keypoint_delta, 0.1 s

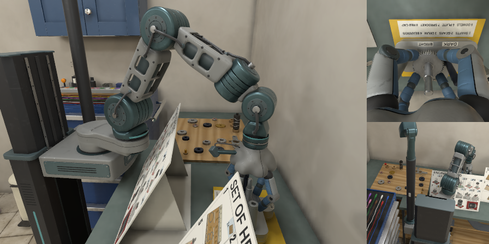R 172 403 484, 0 100 0, 78 0 62, 57, tips 0 -37 157, 38 0 157, 0 38 157, -38 0 157. Base. Camera 1292, 0 36 93, 100 0 0

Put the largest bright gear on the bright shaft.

R500517500512500509489500491t500511497i480502493m502479492r520501493
